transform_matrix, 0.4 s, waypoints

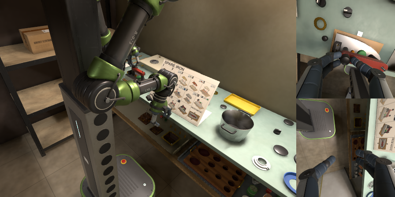R 161 -216 164, 31 1 -95, 95 4 31, 49, tips 0 -34 146, 12 32 147, -12 32 147. L 471 389 146, 1 0 -100, 20 -98 0, 22, tips 0 20 146, 12 -18 147, -12 -19 147. Base. Camera -364 -641 775, 57 58 -59, 73 -68 4
right matrix: -0.039 0.951 0.307 0.161 0.999 0.038 0.010 -0.216 -0.002 0.307 -0.952 0.164; gripper: 0.049; thumb: 0.000 -0.034 0.146; index: 0.012 0.032 0.147; middle: -0.012 0.032 0.147
left matrix: 0.980 0.198 0.010 0.471 0.198 -0.980 0.001 0.389 0.010 0.001 -1.000 0.146; gripper: 0.022; thumb: 0.000 0.020 0.146; index: 0.012 -0.018 0.147; middle: -0.012 -0.019 0.147
base: 0.000 0.000 0.000

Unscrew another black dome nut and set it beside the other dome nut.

right matrix: -0.039 0.951 0.308 0.162 0.999 0.038 0.010 -0.216 -0.002 0.308 -0.951 0.164; gripper: 0.050; index: 0.012 0.033 0.147; middle: -0.012 0.033 0.147
left matrix: 0.975 0.223 0.004 0.470 0.223 -0.975 -0.002 0.389 0.003 0.003 -1.000 0.146; gripper: 0.003; thumb: 0.000 0.014 0.144; index: 0.012 -0.012 0.145; middle: -0.012 -0.011 0.146
